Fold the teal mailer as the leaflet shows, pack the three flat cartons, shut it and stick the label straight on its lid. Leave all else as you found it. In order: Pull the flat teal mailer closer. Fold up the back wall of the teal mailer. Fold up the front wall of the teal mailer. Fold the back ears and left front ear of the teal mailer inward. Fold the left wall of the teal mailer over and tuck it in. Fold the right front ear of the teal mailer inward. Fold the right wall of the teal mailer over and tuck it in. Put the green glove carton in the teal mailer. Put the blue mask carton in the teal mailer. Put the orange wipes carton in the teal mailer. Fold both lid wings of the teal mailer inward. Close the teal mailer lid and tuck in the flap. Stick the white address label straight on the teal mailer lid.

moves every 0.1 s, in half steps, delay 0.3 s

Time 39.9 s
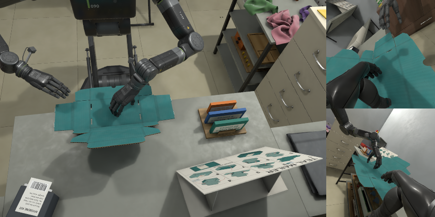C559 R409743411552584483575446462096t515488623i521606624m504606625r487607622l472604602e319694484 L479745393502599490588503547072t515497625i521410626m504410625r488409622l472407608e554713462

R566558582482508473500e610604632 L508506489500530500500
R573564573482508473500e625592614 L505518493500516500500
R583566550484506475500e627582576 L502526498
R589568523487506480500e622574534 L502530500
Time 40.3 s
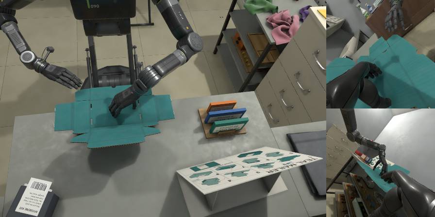C559 R421755430566568467560426468096t515488623i521606624m504606625r487607622l472604602e337722516 L480745390500599489598502519072t515497625i521410626m504410625r488409622l472407608e551709457

R590564497491504482500e609566500 L502526500
R585554475494504487500e595556477
R570534457497502493500e569544461 Lt501498500
R554514444498500498500e543532450
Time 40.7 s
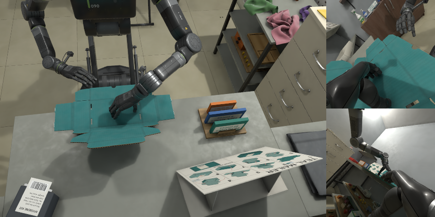C559 R438767438574552457545414474096t515488623i521606624m504606625r487607622l472604602e362737525 L480748390500599488599502515073t514498624i521410626m504410625r488409622l472407608e550710457

R530500452500500500500e517520458 Lt501497500
R512496474
hold
R500498498 Lt501496501
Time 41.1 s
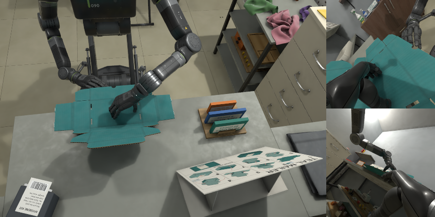C559 R451773431576547454540411476096t515488623i521606624m504606625r487607622l472604602e372744519 L480748390500599489599502515073t515498624i521410626m504410625r488409622l472407608e549710457

hold
Li500500499
Lt501496501
R499500494
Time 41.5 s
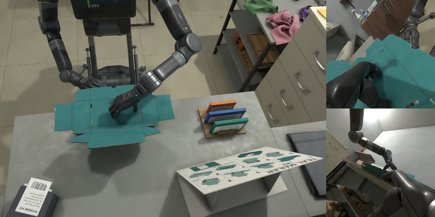C559 R452773428576547454540412476096t515488623i521606624m504606625r487607622l472604602e373745516 L480748390500599489599502515073t515498624i521410626m504410625r488409622l472407608e550710457

R499502492 Lt501495501
hold
Li499500501
Lt501494501i499501501
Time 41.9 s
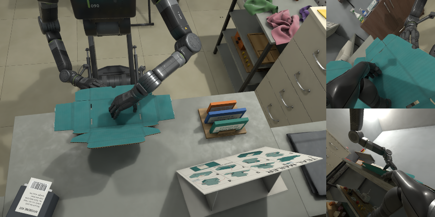C559 R452773427576547454540412476096t515488623i521606624m504606625r487607622l472604602e373745516 L480748390501599489599501515074t515498624i521409624m504410625r488409622l472407608e549710456

hold
hold
hold
Lt502494500
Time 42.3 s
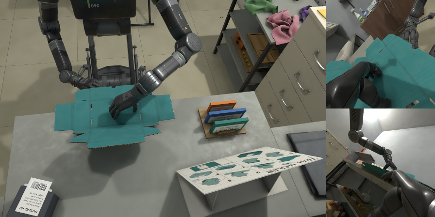C559 R452773427576547454540412476096t515488623i521606624m504606625r487607622l472604602e373745516 L480748390501599489599501515073t515498624i521409625m504410625r488409622l472407608e549710456

hold
hold
hold
hold
Lt502493501i500502501
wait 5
Li499502500
Lt502492501
Lt502492500i499502499
hold
hold
Li500503500
hold
Lt503491501
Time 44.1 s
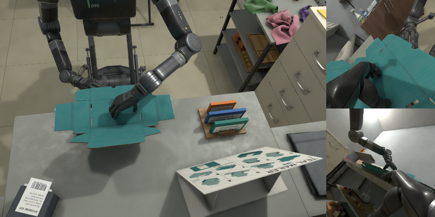C559 R452773427576547454540412476096t515488623i521606624m504606625r487607622l472604602e373745516 L481748390501599489599501515073t515497624i521409625m504410625r488409622l472407608e550710456

Li500504501
hold
hold
Li499504501
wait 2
Li499504500
Re517502509 Lt502490501
Re536504518
R500500498e549506522 Li500504500
R502498498e547506520
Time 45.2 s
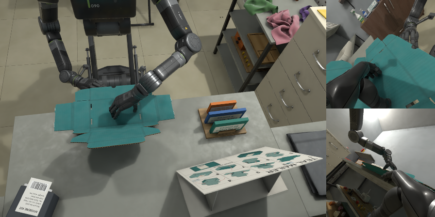C559 R452773427576547454540412476096t515488623i521606624m504606625r487607622l472604602e373745516 L481748390500599489599501515073t515497624i521409626m504410625r488409622l472407608e550710456

R508488501502496502500e513500510
R514474502505492507500e476496498 Li500505501
R506458503506488515500e438488484
R496446501507488521500e411482471
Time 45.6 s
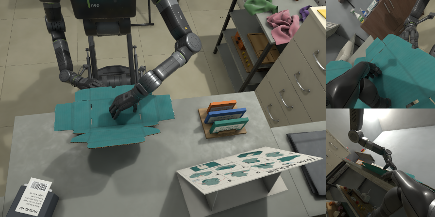C559 R452773427576547454540412476096t515488623i521606624m504606625r487607622l472604602e381746520 L481748389501599489599501515073t515497624i521409625m504410625r488409622l472407608e549710456

R488442498503486529500m500501500
R489442494502486535500r500502499 Lt502490501
R490442488500486536500r500503498
R490444484498488536500r500503498l500499501e399442386 Li500504500
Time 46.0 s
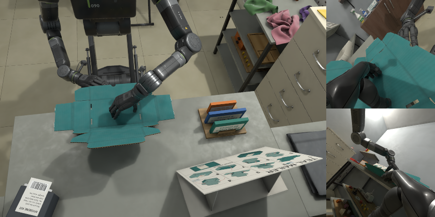C559 R453765428573557462552418476096t515488623i521606624m504606625r487604623l472604602e365743514 L481748389500599489599501515072t515497624i521410626m504410625r488409622l472407608e550710456

R493448479500490536500e441460405
R496456475502494537500r500500501l499504498e490490436
R499468469504498539500l498507496 Lt502490500
R500474464503500541500l497510494
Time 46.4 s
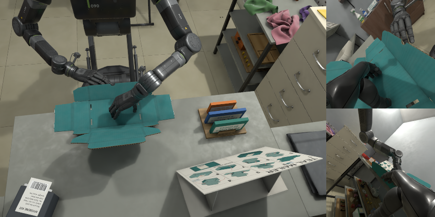C559 R450756427561572468571432481096t515488623i521606624m504606625r487607621l473599605e347735498 L480748389501599489599501516072t515497625i520410626m504410625r488409622l472407608e550710456

R502472462504502537500l496510494 Li501504500
R506466461505504531500l495510494
R508470465508506528500l495509494
R509480471508510528500l495507496 Lt502490501i502504501
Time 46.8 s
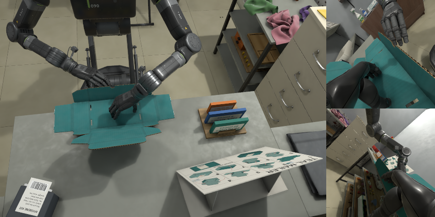C559 R448750423541586471587453483096t515488623i521606624m504606625r487607622l475599605e348735485 L480748389501599488599501516072t515497624i520410625m504410625r488409622l472407608e550710456

R510488473509514530500l495507496
R515492472511518532500l495505497
R515498470513524533500r498501499l498501499
R517506470513528531500l502496502 Lt501491500
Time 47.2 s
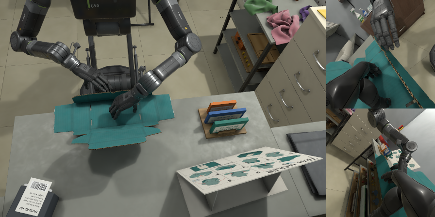C559 R449744416519594473594474477096t515488623i521606624m504606625r488607622l472606601e359736468 L481748389501599488599501516071t515496624i521410625m504410625r488409622l472407608e550710456

R512508478511522520500l503495503
Rr496501500l502498501 L502526502t501492500
Rl501499501 Li501504500
R499506496r495501500l500499501
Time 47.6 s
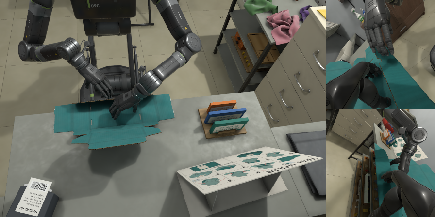C559 R451743412496597478592495461096t515488623i521606624m504606625r490606621l470607600e371737457 L481748389501599488599501516071t515496625i521410626m504410625r488409622l472407608e550710456

Rr495501500
Rr495501500
Lt501492501i501503500
hold
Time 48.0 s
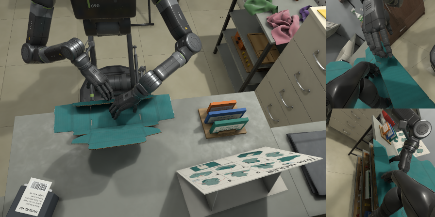C559 R451742411494598479591497459096t515488623i521606624m504606625r489607621l472605602e372737456 L481748389501599488599501516071t515496624i521410625m504410625r488409622l472407608e550710456

Lt501493501
Rr496502500
hold
hold
Li501502501
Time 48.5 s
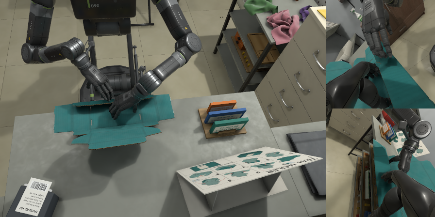C559 R451742411494598479591497459096t515488623i521606624m504606625r487606621l472604602e372736456 L481748389501599488599501516071t515496625i521411625m504410625r488409622l472407608e550710456

Lt501493500
Li501501500
Rr497502499 Lt501494500i501501500
hold
hold
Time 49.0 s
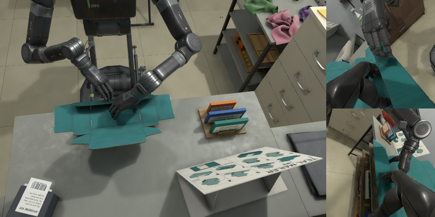C559 R451742411494598479591497460096t515488623i521606624m504606625r487606622l472604602e372737456 L481748389501599488599501516071t515496625i521411626m504410625r488409622l472407608e550710456

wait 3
Rr498502500 Lt501495501i501501501
hold
hold
Li501500500
Li500499500
Li500499499
hold
Lt501496500
Rr498502500 Li501499500
hold
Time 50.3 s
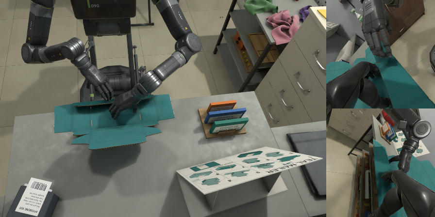C559 R451742411494598479591497459096t515488623i521606624m504606625r487607622l472604602e372737456 L481748389501599488599501516071t515496625i521411625m504410625r488409622l472407608e550710456

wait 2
Li501498501
R501508496504500503500r498503499
hold
Lt501497501i501498500e492518509
Le479536515
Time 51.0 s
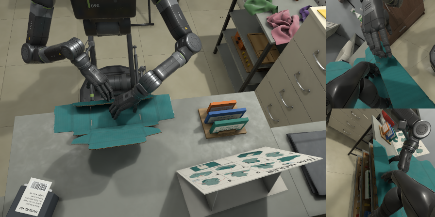C559 R451742411494598479591496459096t515488623i521606624m504606625r487607622l472604602e372736456 L481748389500599488599501516071t515496624i521410626m504410625r488409622l472407608e550710457

Le467552519
Le460560520
Li501497499e456558521
Rr499503499 Le450556520
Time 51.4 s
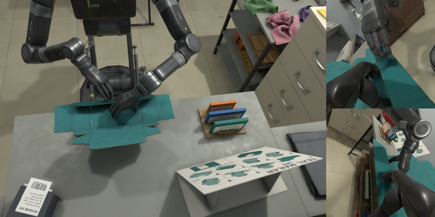C559 R451742411494597479591497459096t515488623i521606624m504606625r487607622l472604602e372736456 L481748389500599488599502516071t515496624i521411626m504410625r488409622l472407608e548712457

R501508496 Lt502497500i501497499e446552520
Le450544518
hold
Rr498502499 Lt502497501
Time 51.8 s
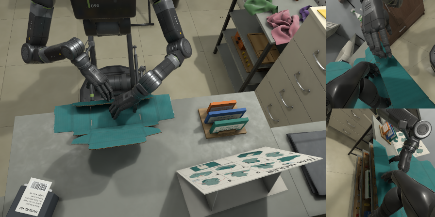C559 R451742411494597479591497459096t515488623i521606624m504606625r488607622l472604602e372736456 L480748389501599488599501516072t515496625i522409625m504410625r488409622l472407608e540721459

Li500499501
hold
hold
Li500499500
hold
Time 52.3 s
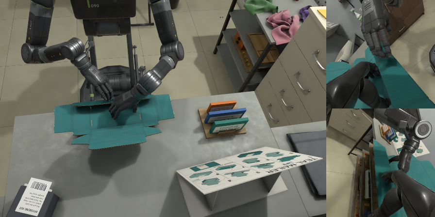C559 R451742411494597479591497459096t515488623i521606624m504606625r488607621l472604602e372736456 L480748389501599488599501515072t515496624i522409625m504410625r488409622l472407608e534726461

Lt503497500
Rt500502501i500496502m500499500r500501500l500499500
Rt502508502i500493502m500491500r500493501l500494503
Ri500496501r500492501
Ri500500499l501495503
Ri500499500r499496501l501497502 Li499500500
Ri500496500r499496500l500499500
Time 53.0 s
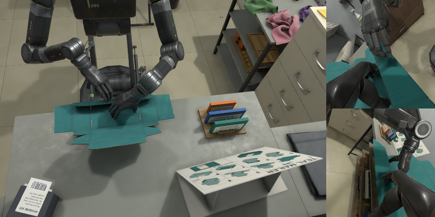C559 R451742411494597478591497459096t515490624i521602625m504603625r488606621l472602603e372736456 L480748389500599488599501515072t515497624i521409625m504410625r488409622l472407608e534726461

Rr499496500
Ri500498500r500495500
Rr500496500l500498501
Rr500496500l501497502 Lt504497501
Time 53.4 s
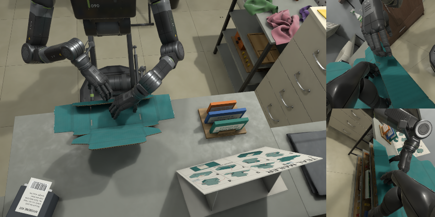C559 R451743411494598479591497459088t517496625i521599625m504598625r488600622l473597606e372736456 L480748389500599488599501515072t514497624i521409625m504410625r488409622l472407608e534726461

Li500501500
Rl500501500
Rl499503499
hold
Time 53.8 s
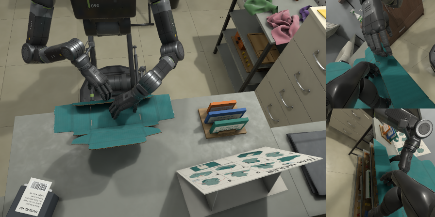C559 R451743411494598479591498459087t517496625i521597625m504598625r489594621l473596607e372737456 L480748389501599488599501515072t515497624i521409625m504410625r488409622l472407608e534726461

R498498498502500500500
R489478504505496497500
R479456507507492495500
R469440493507496493500
R464438470510506491500
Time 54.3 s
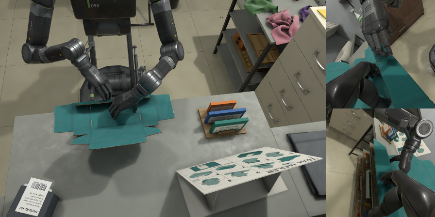C559 R451743411494598480592498460087t517496625i521597625m504598625r489593621l472598606e372736456 L480748389501599488599501515072t515497624i521409625m504410625r488409622l472407608e534726460

R461460441514516486500
R460484421519522481500e493494495
R460500410522524477500e498500500
R462502409522526475500 Lt504496501
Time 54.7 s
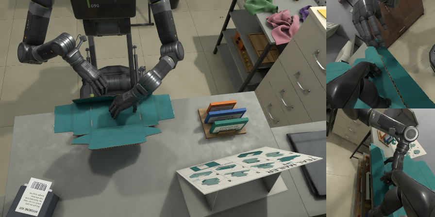C559 R446733410499599484592495461087t517496625i521597625m504597625r488593622l472598606e369733453 L480748389501599488599501515072t515497624i521410625m504410625r488409622l472407608e534726461

R460502408522526475500
R462502411522526477500
R462502411520526479500 Lt504496500
R462502411520528477500 Li499501501
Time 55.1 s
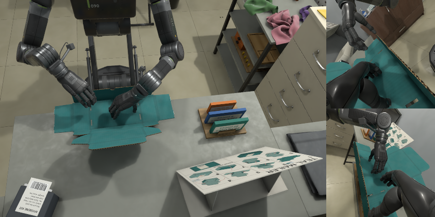C559 R438731394512599498583488445086t517496625i521597625m504597625r488593622l472598606e368732451 L480748389501599488599501515073t515497625i521410625m504410625r488409622l472407608e534726460

R464506411520528477500
R468508410520528477500
R479516407518528479500 Li499501500
R489524405516528478500
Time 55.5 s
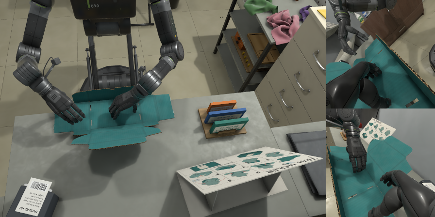C559 R429731375531594510567485427086t517496625i521597625m504597625r488593622l472598606e370728446 L480748389500599488599501515072t515497624i521410626m504410625r488409622l472407608e534726461

R500530401514530478500
R506532400514530478500
R512534405512532478500 Lt504495501
R522534418512530476500
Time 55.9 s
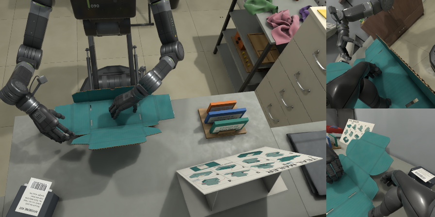C559 R426734359546588514552486416086t517496625i521597625m504597625r488593622l472598606e374725441 L480748389500599488599502515073t515497624i521410626m504410625r488409622l472407608e534726461

R549530459514526476500
R570524503514518474500
R561518549511506471500
R537512571507496469500e498560559
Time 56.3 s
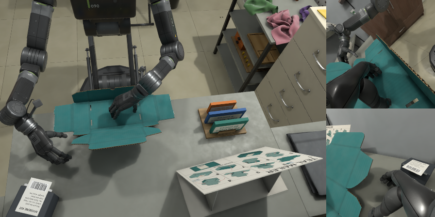C559 R428740340563577511531488406086t517496625i521597625m504597625r488593622l472598606e383720433 L480748389500599489599501515073t515497624i521410626m504410625r488409622l472407608e534726461

R519506582505490470500e482556562 Li498501500
R519506580503488472500t500500499e484548560
R524504573497490479500t500500499
R532502564494492487500e494534550
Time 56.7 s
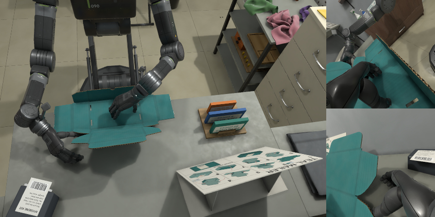C559 R440744348579560514524490403086t517496625i521597625m504597625r488593622l472598606e387731443 L480748389500599489599501515072t515497624i521410626m504410625r488409622l472407608e534726460

R533498556491496492500t501496499e486530548 Lt503494501
R528498551488502496500t500494499e487528553
R518500552486514502500t500492499 Li500501500
R508498548485526506500t500495500 Li500501499
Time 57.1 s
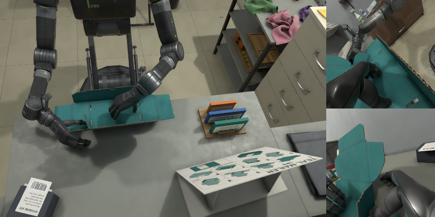C559 R444744361585550517528485405084t515498624i521597625m504597625r488593622l472598606e386737451 L480748389501599489599501515073t515497624i520410626m504410625r488409622l472407608e534726460

R502498547485530506500t501501501e486534585 Lt503494500
R502500539485528506500t501506502i501499501e480524574 Li500501500
R502510523486516502500t501506501i501498501e484512548
R503520507488506498500i501496502 Li501501501
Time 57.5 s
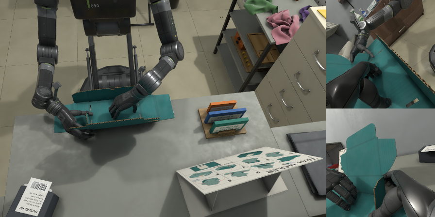C559 R448744371585552506520477405093t515490623i521598625m504597625r488593622l472598606e383743465 L480748389501599489599501515073t515497625i520410625m504410625r488409622l472407608e534726460

R502528498490500498500i501494501
R503530496490500498500i500493501 Li501502501
R505536497490500500500t494499500i499498500
R506538499490500500500t488498499i498500499
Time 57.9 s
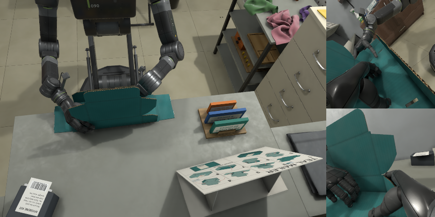C559 R448745376584552489508467406087t518496625i522599626m504597625r488593622l472598606e381747475 L480748389501599488599501515072t515497624i520409625m504410625r488409622l472407608e534726460

R506534499t481496499i497503498
R508530499t477492498i497504498
Rt476489498i499504499
R510526500 Lt504494501i502502500
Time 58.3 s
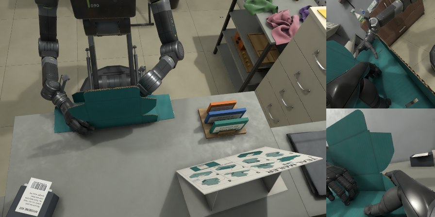C559 R447747375586549486507461408082t532499624i521596625m504597625r488593622l472598606e380747476 L480748389500599488599501515072t515497624i520410626m504410625r488409622l472407608e534726461

hold
hold
L504522503
L504506503t503500501i502495500m500494500r500494500l500495498
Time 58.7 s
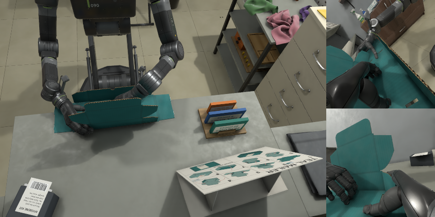C559 R447748375586549486507462408085t533499624i518601624m504597625r488593622l472598606e380747476 L480748389500599488599501515072t515497624i520410625m504410625r488409622l472407608e534726461

L506484503t503507501i502488500m500488500r500489500l500492496
L514444510t504509500i501490500l500492496
L525408518t500509499i499495500r500494500
L535396524501494504500t498505499i499499500l499496498
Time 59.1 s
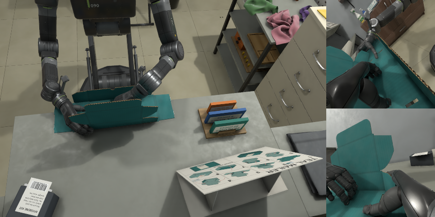C559 R447748375586549487507462408086t533498624i519601624m504597625r488593622l472598606e380747476 L481748389501599489599501515073t515496625i521409625m504408625r488408622l472406608e534726460

L535412524503486507500t497504499i499499500e523486498
L534442518504474511500e516502511
L526476512506468515500t499501500
L525494506508464515500
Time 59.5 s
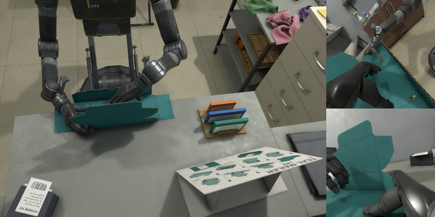C559 R447748375586549487507462408087t534498624i519601624m504597625r488593622l472598606e380747476 L484733393500599489599502517094t517507624i522398625m504398625r487397622l473401605e538722459

L525498506508464515500
L525500506507462517500
L525500508507462517500
L525500508508464515500
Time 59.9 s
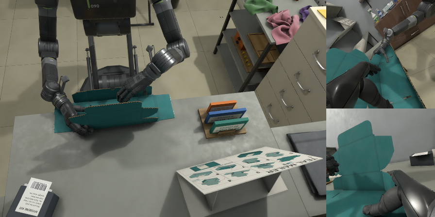C559 R447748375586549487507462408087t534498624i519601624m504597625r488593622l472598606e380747476 L490725396493599492593510536096t515509624i521397625m504398625r487397622l472400605e541724463

L523498508506464515500
L523498508506464515500
L525498508506462515500
R510524504491500505500 L525498506508464515500
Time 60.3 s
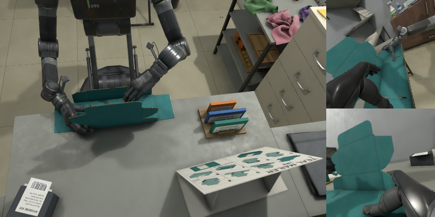C559 R447748375586549487507462408087t534498624i519601624m504597625r488593622l472598606e380747476 L494725398483598493578517560096t515509624i521397625m504398625r487397622l472400605e543729470

R510522504487500504500 L523500506507464517500
R510522504485502504500 L523500508507464517500e489524533
R510522504485502504500 L523500510506464515500e485524532
R512522504487500504500 L523498508506464515500
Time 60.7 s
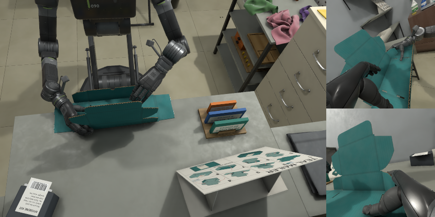C559 R447747375586549486507461408087t534498624i518601624m504597625r488593622l472598606e380747476 L499724400473596492556522580096t515509624i521397625m504398625r487397622l472400605e543734479

R512522504487500504500 L523498506506464515500
L523500508508464515500
L525500508507464517500
L530506505507466519500
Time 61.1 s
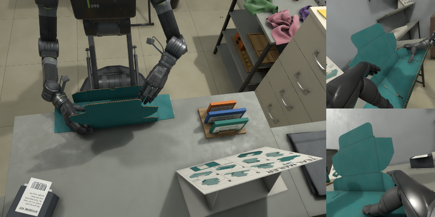C559 R447747375587547484506458410087t534498624i518601624m504597625r488593622l472598606e380747477 L503723402466593488534524591096t515509624i521397625m504398625r487397622l472400605e541737484

L534512502504470525500
L541524495501478531500
L549534488498484536500
L551542484498490538500
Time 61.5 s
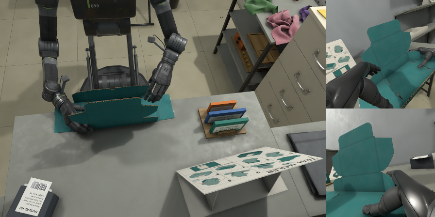C559 R446747375587547483506456410086t534498624i518601624m504597625r488593622l472598606e380747477 L508724403457589482504522597096t515509624i521397625m504398625r487397622l472400605e537742491

L550544482497490540500
L544548467496488538500e466512511
L533554449494488536500e464510494
L506552438495492528500e482502485
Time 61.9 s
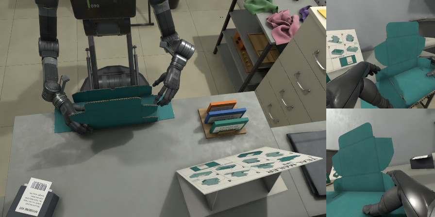C559 R446747375587547483506456410086t534498624i518601624m504597625r488593622l472598606e380747477 L515729402441577477490522597096t515509624i521397625m504398625r487397622l472400605e534745498

L482546438497496520500e491498480
L454528460498504510500e488500486
L435514491499512504500e496502501
L435504528e504506535
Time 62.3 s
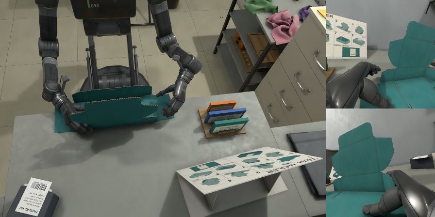C559 R447747375587547483506456410086t534498624i518601624m504597625r488593622l472598606e380747477 L520739392425559470478521595096t515509624i521397625m504398625r487397622l472400605e529746497

L445502552
L444502544500502500500
Rt471497499i503495502 L436502518i500502501e484508524
Rt470494498i502496502 L430502497e493502505
